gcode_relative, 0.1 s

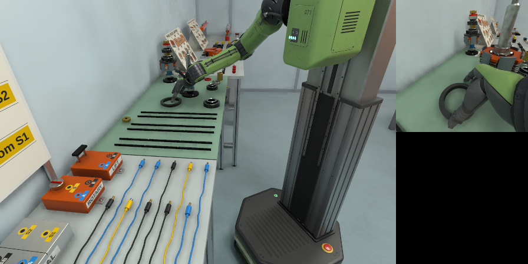R 385 -539 846, 54 -22 -81, -34 -94 2, 68, tips 15 -10 124, 15 103 124, 7 43 74, -10 40 66. Base. Camera 702 575 1303, -32 -80 -51, -92 40 -4

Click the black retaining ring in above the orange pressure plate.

G91 G1 X1.2 Y-1.6 Z-5.6 A0.5 B0.2 C0.7 S67.7
